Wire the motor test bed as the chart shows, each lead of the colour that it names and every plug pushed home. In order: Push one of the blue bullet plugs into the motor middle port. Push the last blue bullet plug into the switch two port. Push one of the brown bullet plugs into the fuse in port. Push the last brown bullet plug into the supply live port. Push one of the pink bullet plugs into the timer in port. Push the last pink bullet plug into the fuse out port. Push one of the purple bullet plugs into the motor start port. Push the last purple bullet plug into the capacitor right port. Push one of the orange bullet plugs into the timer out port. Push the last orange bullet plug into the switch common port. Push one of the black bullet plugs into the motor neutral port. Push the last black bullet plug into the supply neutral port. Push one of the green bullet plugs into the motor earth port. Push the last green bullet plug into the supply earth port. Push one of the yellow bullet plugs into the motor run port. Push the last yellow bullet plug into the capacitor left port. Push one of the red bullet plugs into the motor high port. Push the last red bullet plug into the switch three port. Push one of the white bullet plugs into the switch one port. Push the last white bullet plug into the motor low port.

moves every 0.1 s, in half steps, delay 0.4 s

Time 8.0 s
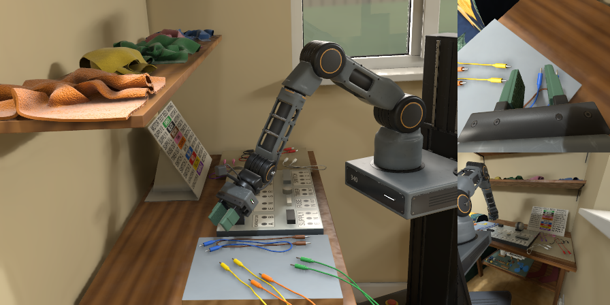C517 R483641549436555446433495574033e562544592

hold
hold
hold
R500500500500500500483
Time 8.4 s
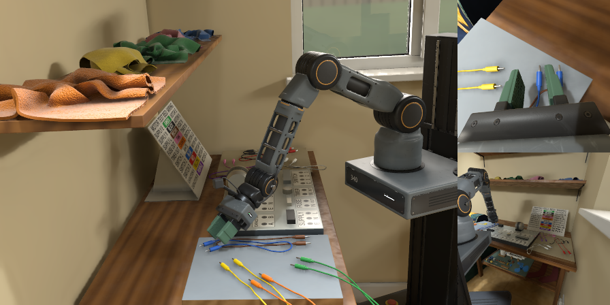C517 R482649549433555450440500580033e558551589

R496504498500504500500
R494508499500508500500
R493510501500508500500
R493508501498508499500
R494508499
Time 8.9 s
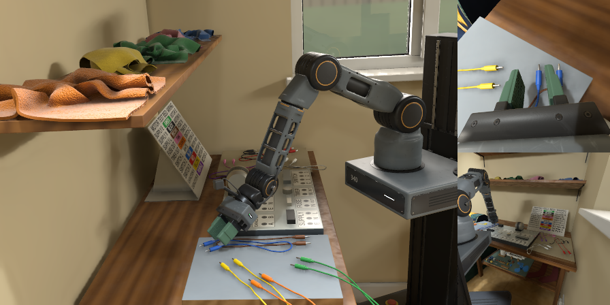C517 R482650549433555450440500580033e558551589

R496510498500502500500
R499510502
R502510501
R500510500
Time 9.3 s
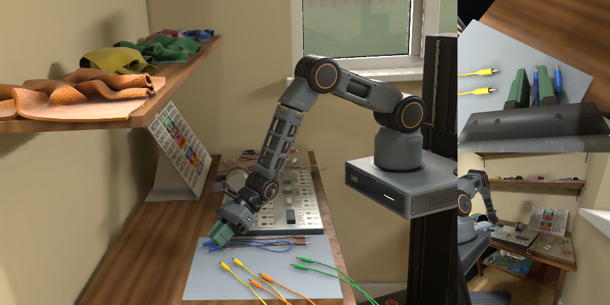C517 R480652549430554454445501583016e558553588

R500510500
R500508500
R500510500
R500514500
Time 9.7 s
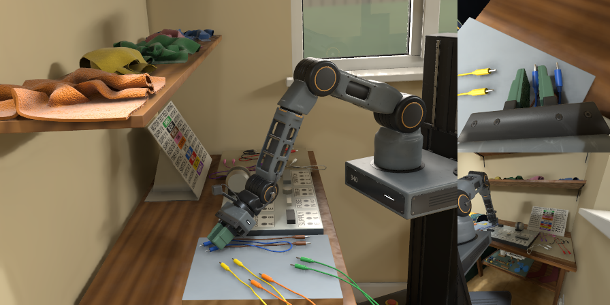C517 R480654549430555454445500584016e557555587

R502500501
hold
hold
hold
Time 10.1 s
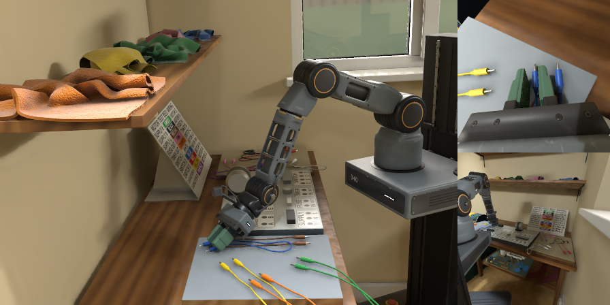C517 R480655548429554454445500584016e556556587

hold
hold
hold
R499500502500502500483
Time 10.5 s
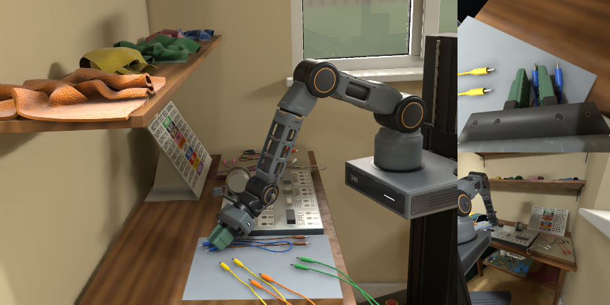C517 R480655549430554454445500584016e556555587

hold
R500500500
hold
hold
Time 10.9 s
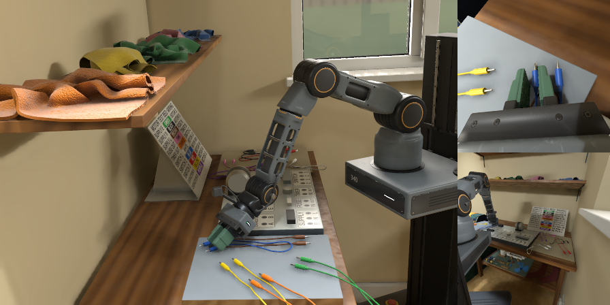C517 R480655549430555454445500584016e556555587

hold
hold
hold
R499480497500498500500
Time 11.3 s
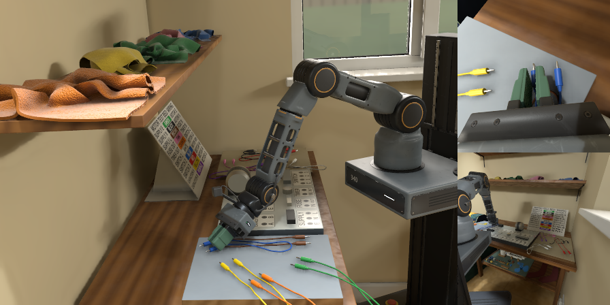C517 R480655549430555455446500584009e557555587

R500458500499498497500
R511434519497496492500
R525422544496496485500
R538422563496496480500
R545432571499496479500
R548442575500496478500
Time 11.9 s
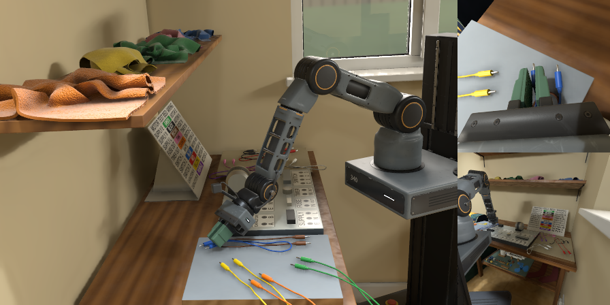C517 R480651548430555454445501584009e558552588

R548444575499496479500
R550448574501498480500
R551450572501500480500
R552450575503500481500
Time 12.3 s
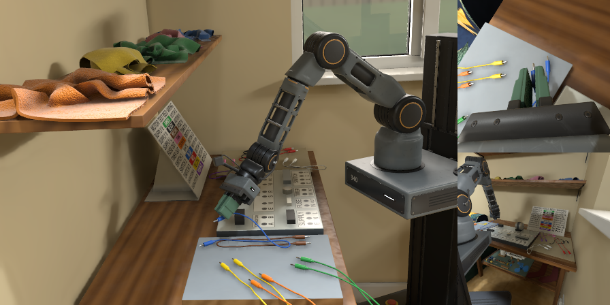C517 R487635560439562451443509582009e566537597

R553450578503500481500
R556448577503500479500
R558448578504502478500
R559446580505502476500
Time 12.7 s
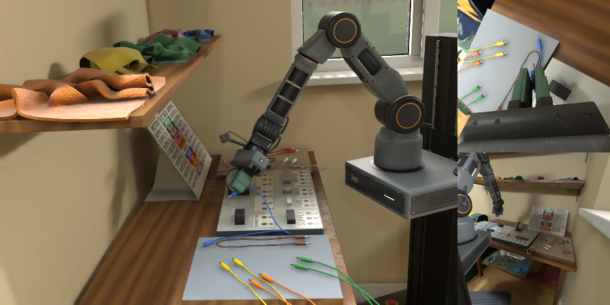C517 R498624575448569450444517581009e577525607

R558444582508502475500
R558444582511502472500
R558444582512504470500
R557444584513506469500
